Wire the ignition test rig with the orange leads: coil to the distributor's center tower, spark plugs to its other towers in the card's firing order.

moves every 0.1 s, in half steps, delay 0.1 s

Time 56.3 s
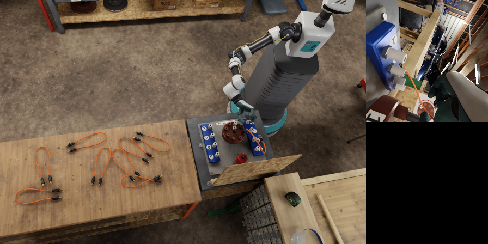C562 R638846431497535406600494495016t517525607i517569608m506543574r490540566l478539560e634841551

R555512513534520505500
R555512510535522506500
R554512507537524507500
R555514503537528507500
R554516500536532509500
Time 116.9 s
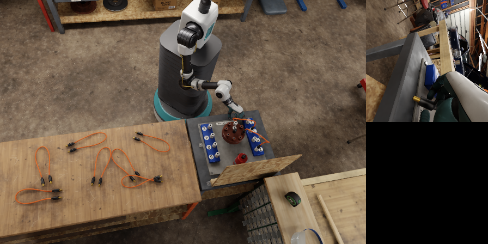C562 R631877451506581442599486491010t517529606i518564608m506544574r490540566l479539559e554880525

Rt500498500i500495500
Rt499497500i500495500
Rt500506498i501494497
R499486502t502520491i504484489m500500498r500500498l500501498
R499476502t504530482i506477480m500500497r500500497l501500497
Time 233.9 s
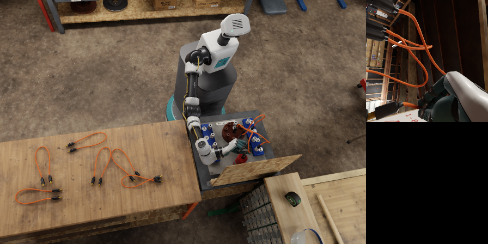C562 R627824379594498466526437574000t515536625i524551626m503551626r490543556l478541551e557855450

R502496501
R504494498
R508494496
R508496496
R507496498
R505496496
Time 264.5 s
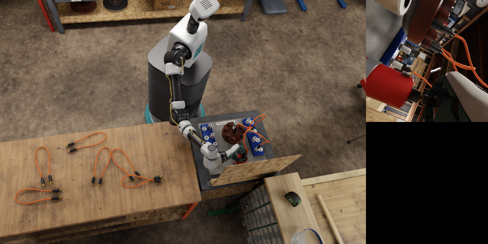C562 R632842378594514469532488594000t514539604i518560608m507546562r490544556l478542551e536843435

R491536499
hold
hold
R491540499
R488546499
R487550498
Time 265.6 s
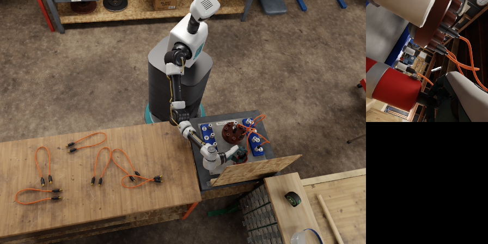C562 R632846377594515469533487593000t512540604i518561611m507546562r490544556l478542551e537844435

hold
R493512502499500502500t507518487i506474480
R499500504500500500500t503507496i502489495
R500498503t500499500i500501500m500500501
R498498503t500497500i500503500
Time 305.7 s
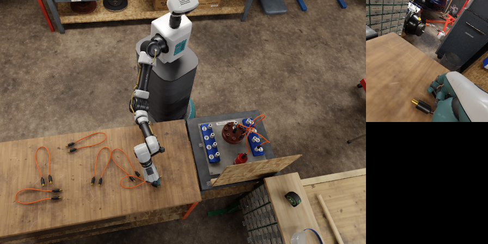C562 R508878355518598506532500405047t515504623i515589624m506543574r490540566l479539560e479846453

hold
R499500502t500503495i500495492
R498502503t500504493
R498504503t500504493i500496492
R499506502t500505491i500496492
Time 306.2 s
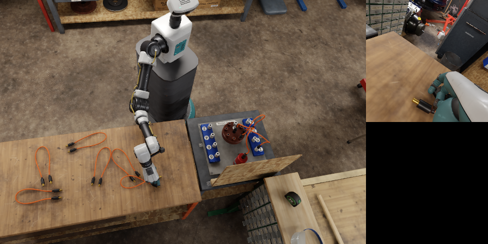C562 R508879355518598506532500405040t515508617i515583616m506543574r490540566l479539560e479846453

R500506503498502499500t500506491i500496492
R500506503t500506492i501496494
R499504504t500505495i501496497
R500502503t501505498i501495499
R500502503t501504499
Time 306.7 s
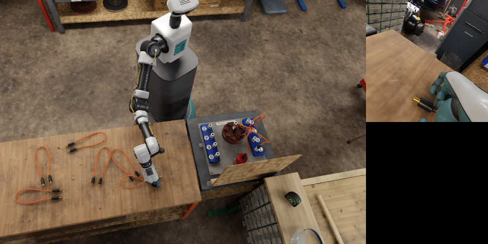C562 R508881355518598506531500405029t516516607i516577608m506543574r490540566l479539560e478847454

Rt501505500i500495500
Ri500495500
Rt500503500i500495500
Ri500495500
Rt500502500i500495500
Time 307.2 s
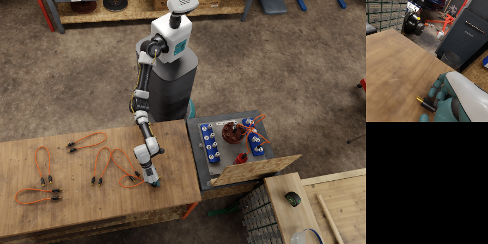C562 R508882355518598506531500405019t517523607i517569608m506543574r490540566l479539560e479847454

R499498504t501503500i501495500
Rt501504500i501495500
R500498503t501504500i501495500
Rt500504500i500495500
R500496503t500503500i500495500
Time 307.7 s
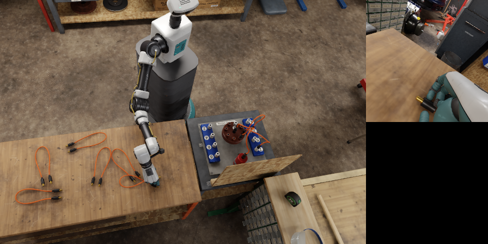C562 R508883355518598506531500405011t518527607i518562608m506543574r490540566l479539560e479847454

Rt500503500i500495500
Rt500504500i501495500
Rt500505497i501495497
Rt502517491i504484489m500500498r500501498l500500498
Rt504528482i506475479m500500497r500500497
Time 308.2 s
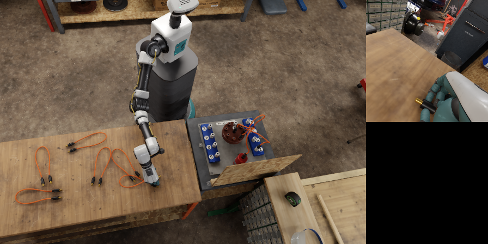C562 R508883355518598506531500405004t517531606i518558608m506543574r490540566l479539560e479847454

R499486504t505530479i507473476m500500497l501500497
R499476504499500502500t504530479i507471476m500500497r500500497
R499466502496500505500i507471475m500500497r500500497l501501497
R500462500491500509500m500500497r500500497
R501460496484498515500m500500497r500500497l500500498
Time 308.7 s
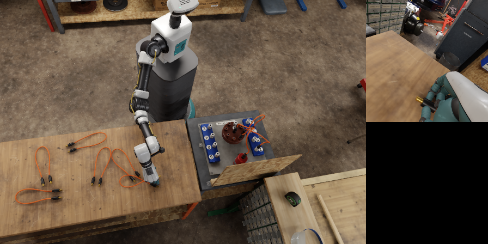C562 R507877354515599503531498405001t518535605i518559608m506543568r491540561l479540555e478847454

R499464494478496523500i507469474m500500497r500500497l500500498
R500466493474494526500
R499468492473494527500i508469473m500500497r499501498l500501498
R499468492473496527500
R499466492473496527500
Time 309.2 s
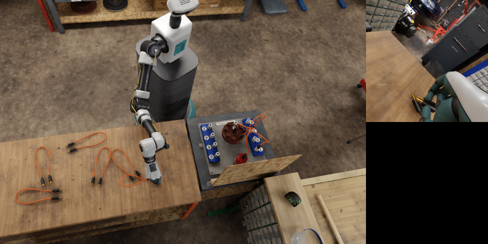C562 R506870351496599484537486408001t518535605i518560608m506543564r490540558l479541552e480849455

R499468492473494527500m500501499r500501499l500501499
R499468492474494526500
R499468492474494526500
R499466492473494527500t504527480m500501500r500502499
R500464490474490526500
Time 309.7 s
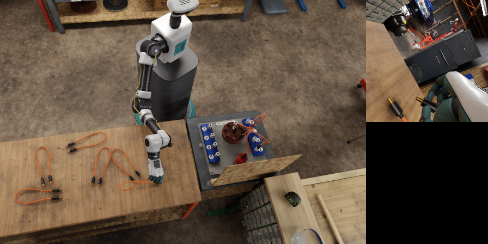C562 R505861347473587458547474416002t518535605i518560608m506545563r490542556l478542551e483854458

R498462489474486526500
R497460488476484527500
R497460488477484525500
R498458489477484525500
R498458489477482525500
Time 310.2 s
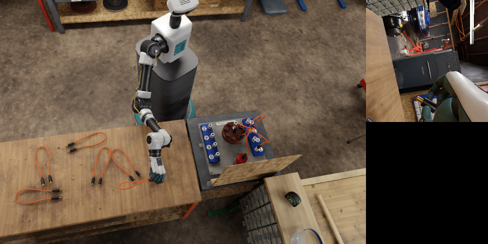C562 R504853343463570439562470428002t518535605i518560608m506545563r490543556l478542551e482855458

R498458489477482525500
R497460488477482525500
R497460488477484525500
R497456488478484526500
R497448490481482526500
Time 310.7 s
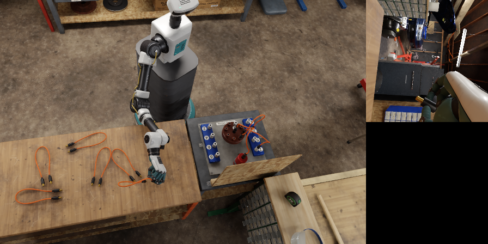C562 R503842338460547421579473445002t518535605i518559608m506545563r490543556l478542551e479854459

R499442492484480528500
R499438492486480529500
R499438492486482529500
R497436490485482531500
R497434490486482529500
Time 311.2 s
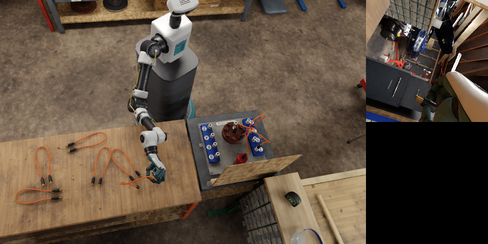C562 R503825334466523409593491463002t518535605i518559608m506545563r490543556l478542551e476848455

R498428493489486522500
R500422497494490515500
R502422501
R502434504
R501460506
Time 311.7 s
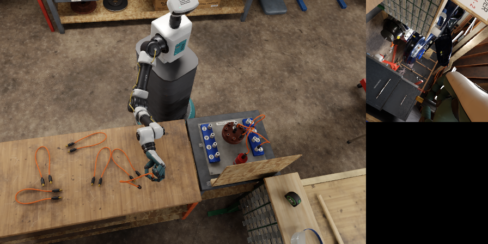C562 R503809332471514405596500471002t518535605i518559608m506545563r490543556l478542551e477841451

R499484504
hold
hold
hold
hold
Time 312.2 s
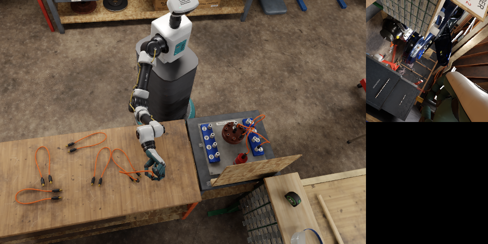C562 R503806332471515405596500471002t518535605i518559608m506545563r490543556l478542551e479839449

hold
hold
Rt503527481i508469472
hold
hold
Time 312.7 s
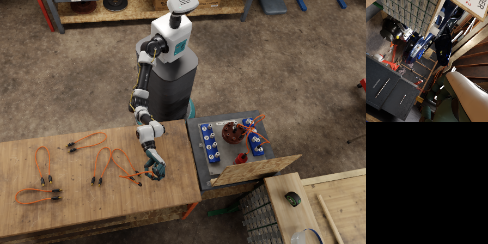C562 R503806332471515405596500471002t518535605i518559608m506545563r490543556l478542551e479839449

hold
hold
R502476524499502502500
R503456547498504503500
R505436571498506506500
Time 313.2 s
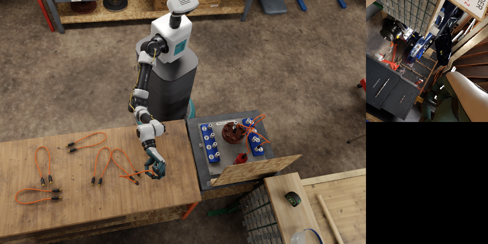C562 R503804335470514406595501470002t518535605i518560608m506545563r490543556l478542551e478839450

R504426582499508509500
R506420586499510509500
R508420588498512506500
R508420588499514504500
R506420586498516503500
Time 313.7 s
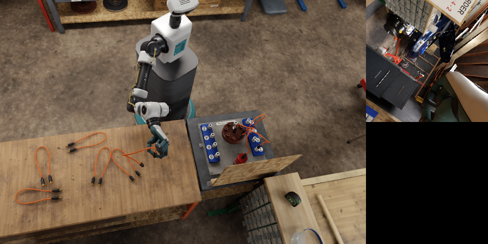C562 R504785356462510408592506462002t518535605i518560608m506545563r490543556l478542551e476839450

R506416584499520502500
R507416582498526499500
R507418575499532492500
R506424566501538486500
R503442544502536484500
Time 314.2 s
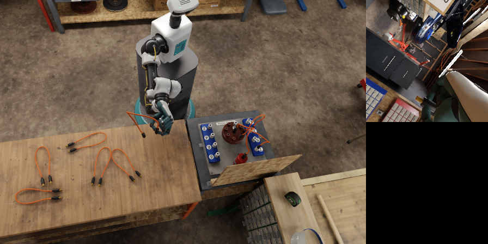C562 R505765376443511418582502443002t518535605i518560608m506545563r490543556l478542551e502832446

R502460524502530484500
R500480507501518488500
hold
Rt503527482i508469471
hold
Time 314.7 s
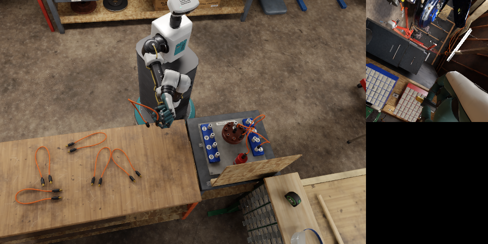C562 R504759380431518430571495430002t518535605i518560608m506545563r490543556l478542551e519823447

hold
hold
hold
hold
hold
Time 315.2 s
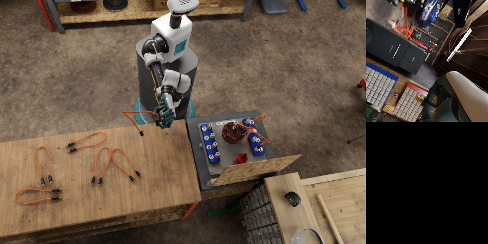C562 R504759380431518429571496430002t518536605i518560608m506545563r490543556l478542551e519823447

hold
R501496506
hold
hold
hold
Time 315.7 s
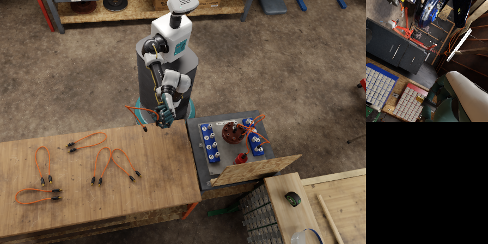C562 R504759380431518430571496430002t518536605i518560608m506545563r490543556l478542551e519823447

hold
hold
B500502500
B500508503
B500517507
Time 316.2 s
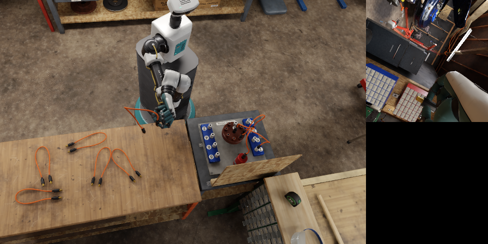C562 R504760380431518429571496430002t518536605i518560608m506545563r490543556l478542551e519823447

B499528512
B498538516
B498547519
B498554522
B498561525
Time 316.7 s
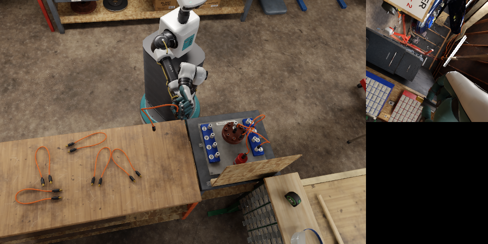C562 R528759393435518426575495434002t518536605i518560608m506545563r490543556l478542551e537823459

B497565527
B497567527
B497569528
B497568528
B497565527
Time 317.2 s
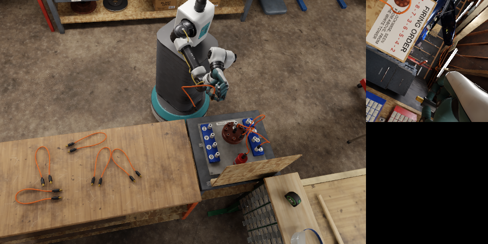C562 R571759419443518420581496442002t518536605i518560608m506545563r490543556l478542551e572823485

Rt503526483i508468470 B497562526
B497558524
B498550521
B498543517
B499533513
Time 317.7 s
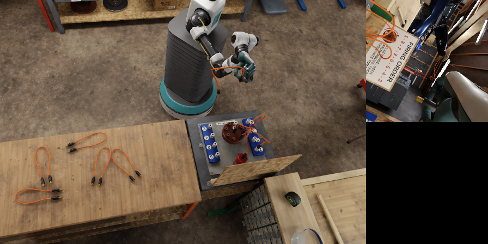C562 R608759448451518415586496450002t518535606i518560608m506545563r490543556l478542551e604823515

B499524510
B499513506
hold
hold
hold
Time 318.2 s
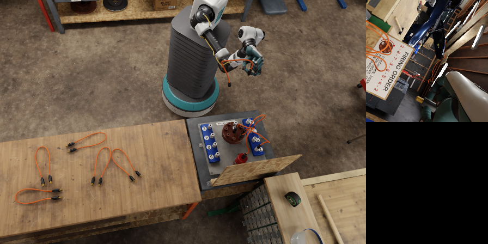C562 R614759454453518414587496451002t518535606i518560608m506545563r490543556l478542551e610823521

hold
hold
hold
hold
hold
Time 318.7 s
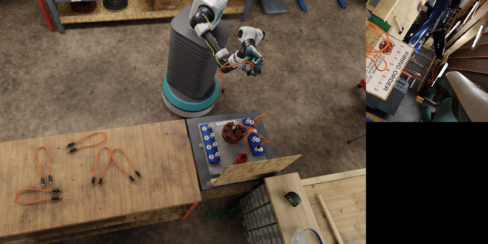C562 R614759454453518414587496451002t518535606i518560608m506545563r490543556l478542551e611823522

hold
hold
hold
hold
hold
